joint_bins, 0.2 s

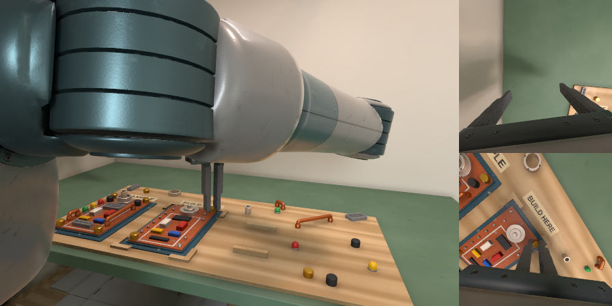R joints 78 39 -79 106 -98 96 29, 589 -195 37, 0 0 -100, 59 -80 0, 17. L joints 93 23 -89 47 -90 93 -152, 804 275 112, 0 0 -100, 8 -100 0, 128. Torso joints 662. Base. Camera -135 -332 328, 97 13 -20, 14 -99 3

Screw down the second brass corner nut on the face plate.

125 128 133 128 126 131 213 1 128 128 128 128 128 128 128 255 128 128 128 128
